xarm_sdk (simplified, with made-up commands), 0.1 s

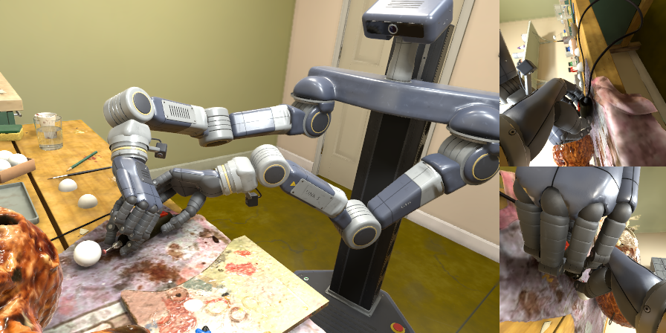R 727 -204 822, 57 -6 -82, -8 99 -12, 10, tips 15 29 125, 16 64 125, 7 43 73, -10 41 64, -21 38 57. L 639 -211 822, 85 -2 -52, -7 99 -15, 29, tips 14 -26 124, 21 -71 125, 3 -69 125, -12 -65 122, -28 -66 109. Camera 991 232 1175, -76 -53 -38, -60 79 10
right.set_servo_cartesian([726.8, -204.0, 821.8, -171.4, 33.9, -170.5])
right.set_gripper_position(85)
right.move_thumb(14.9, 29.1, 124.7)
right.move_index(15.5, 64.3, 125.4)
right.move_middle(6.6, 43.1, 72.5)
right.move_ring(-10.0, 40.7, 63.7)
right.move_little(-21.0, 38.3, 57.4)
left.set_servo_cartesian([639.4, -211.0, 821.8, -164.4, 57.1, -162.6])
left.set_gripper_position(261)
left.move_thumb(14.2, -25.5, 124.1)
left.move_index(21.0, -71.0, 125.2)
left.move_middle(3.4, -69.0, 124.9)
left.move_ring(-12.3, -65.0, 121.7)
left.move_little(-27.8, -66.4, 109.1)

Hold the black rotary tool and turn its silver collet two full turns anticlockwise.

right.set_servo_cartesian([726.8, -201.8, 821.7, -148.6, 28.5, -159.1])
right.set_gripper_position(82)
right.move_thumb(14.9, 30.1, 124.7)
right.move_index(15.4, 64.4, 125.4)
right.move_middle(6.5, 43.5, 73.8)
right.move_ring(-10.0, 40.6, 65.7)
right.move_little(-20.8, 38.3, 58.4)
left.set_servo_cartesian([639.9, -210.8, 815.4, -165.5, 56.7, -163.7])
left.set_gripper_position(129)
left.move_thumb(17.3, -39.4, 121.1)
left.move_index(20.7, -58.1, 122.2)
left.move_middle(4.4, -66.8, 124.6)
left.move_ring(-12.4, -64.9, 121.7)
left.move_little(-27.8, -66.3, 109.1)
